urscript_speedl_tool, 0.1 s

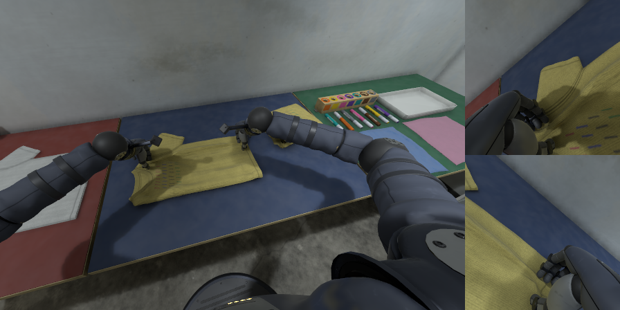R 37 514 506, 0 100 0, -26 0 97, 26, tips 15 25 124, 21 67 125, 4 66 125, -12 67 121, -28 70 109. L -313 513 413, 0 100 0, 26 0 -97, 25, tips 15 -26 125, 21 -66 126, 4 -66 125, -13 -66 121, -28 -68 109. Base. Camera 529, 0 75 66, 100 0 0

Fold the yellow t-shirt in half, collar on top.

speedl(in_tool([-0.004, -0.013, 0.005, 0.00, 0.00, 0.00]), a=5) # right
rq_move(201) # right
set_thumb([0.000, 0.010, 0.000]) # right
set_index([0.000, -0.011, 0.000]) # right
set_middle([0.000, -0.011, 0.000]) # right
set_ring([0.000, -0.012, 0.000]) # right
set_little([0.000, -0.013, 0.000]) # right
speedl(in_tool([-0.002, 0.012, -0.005, 0.00, 0.00, 0.00]), a=5) # left
rq_move(216) # left
set_thumb([-0.004, -0.017, 0.000]) # left
set_index([0.000, 0.015, 0.000]) # left
set_middle([0.000, 0.014, 0.000]) # left
set_ring([0.000, 0.012, 0.000]) # left
set_little([-0.002, 0.011, 0.000]) # left
set_base([0.000, 0.000, 0.00])
